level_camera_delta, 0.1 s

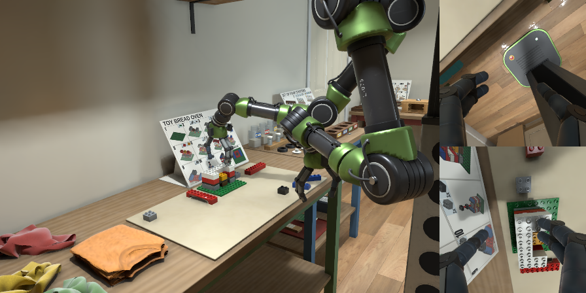R -22 407 1343, 1 100 0, 76 -1 -65, 76, tips 0 -47 145, 12 46 147, -12 46 146. L 278 420 959, -1 100 0, 99 1 15, 75, tips 0 46 146, 12 -45 147, -12 -45 147. Base. Camera 1317, -1 26 97, 100 4 0

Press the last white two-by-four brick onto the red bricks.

R494512505500500501501t500500500i500500500m500500500 L500500500500500500501t500500500i500500500m500500500 B500500500
